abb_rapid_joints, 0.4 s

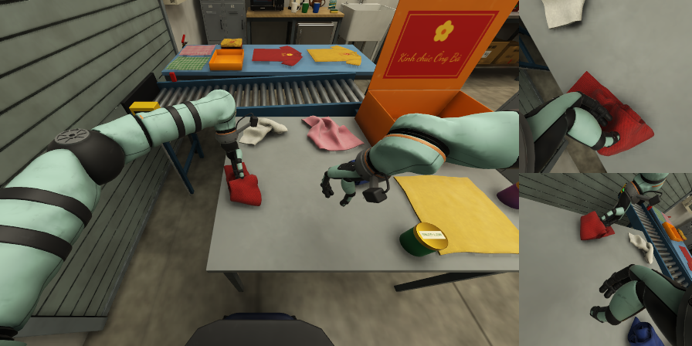R joints 128 82 -115 132 -108 55 -154, 437 -185 110, -22 -14 -97, 79 55 -26, 26, tips 12 20 104, 17 59 105, 3 59 105. L joints 98 34 -80 58 146 -111 99, 550 57 53, -79 -29 -54, -51 -19 84, 20, tips 13 -23 104, 17 -56 105, 4 -56 105. Torso joints 149. Base. Head 0 36. Camera 213 -1 474, 64 0 -77, 0 -100 0
T_ROB_R: MoveAbsJ [128.3,81.8,-114.9,131.7,-107.6,55.5,-154.3], vmax, fine, tool0;
T_ROB_R: g_MoveTo 25.7;
T_ROB_R: Set_thumb [12.4,20.3,104.3];
T_ROB_R: Set_index [17.4,58.6,105.2];
T_ROB_R: Set_middle [3.5,58.5,105.4];
T_ROB_L: MoveAbsJ [97.7,34.1,-80.2,58.2,146.4,-110.6,99.0], vmax, fine, tool0;
T_ROB_L: g_MoveTo 20.0;
T_ROB_L: Set_thumb [12.7,-23.2,104.4];
T_ROB_L: Set_index [17.5,-55.7,105.4];
T_ROB_L: Set_middle [3.6,-55.8,105.2];
Set_torso [149.3];
Set_base [0.0,0.0,0.0];
Set_head [0.1,35.6];

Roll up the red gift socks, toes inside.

T_ROB_R: g_MoveTo 25.9;
T_ROB_R: Set_thumb [12.4,20.2,104.5];
T_ROB_R: Set_index [17.2,58.6,105.2];
T_ROB_R: Set_middle [3.5,58.7,105.5];
T_ROB_L: MoveAbsJ [101.8,37.4,-80.6,63.9,137.5,-106.6,101.0], vmax, fine, tool0;
T_ROB_L: Set_thumb [12.8,-22.7,104.8];
T_ROB_L: Set_index [17.6,-56.2,105.5];
T_ROB_L: Set_middle [3.7,-55.7,105.2];
Set_base [0.0,0.1,0.0];
